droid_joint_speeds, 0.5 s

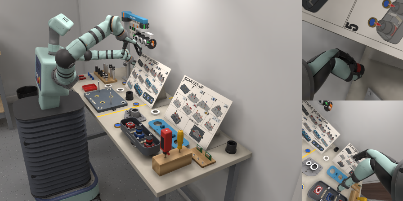R joints 46 132 -8 100 153 -90 42, 391 -404 1263, 0 1 -100, 100 0 0, 81, tips 13 -10 103, 18 89 104, 3 90 105. L joints 70 42 -46 60 68 -58 21, 729 237 881, 18 12 -98, -92 37 -12, 27, tips 13 -18 105, 18 -58 105, 4 -57 105. Torso joints 210. Base. Camera -184 -1764 1746, 41 79 -46, 89 -45 1

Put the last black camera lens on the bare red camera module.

[-0.01, 0.00, 0.00, 0.00, -0.01, 0.00, 0.00, 0.00, 0.000, 0.000, 0.000, 0.000, 0.000, 0.000, 0.000, 0.000, 0.000, -0.17, 0.55, 0.04, 1.12, 0.13, -0.49, 0.74, 0.85, -0.001, -0.002, -0.001, 0.000, 0.002, 0.000, 0.000, 0.000, 0.000, 0.001, 0.000, 0.000, 0.000]
